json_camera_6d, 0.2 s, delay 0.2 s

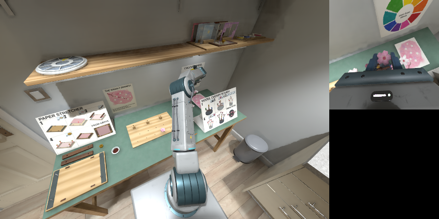R 227 -235 999, -11 10 99, 99 -11 12, 37. Camera 812, 0 -73 -69
{"arm": {"position": [0.227, -0.235, 0.999], "rotation": [-0.122, -0.989, 0.086, 0.986, -0.111, 0.121], "gripper": 0.037}}

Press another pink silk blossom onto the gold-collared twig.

{"arm": {"position": [0.228, -0.229, 1.006], "rotation": [-0.121, -0.989, 0.086, 0.986, -0.110, 0.121], "gripper": 0.027}}
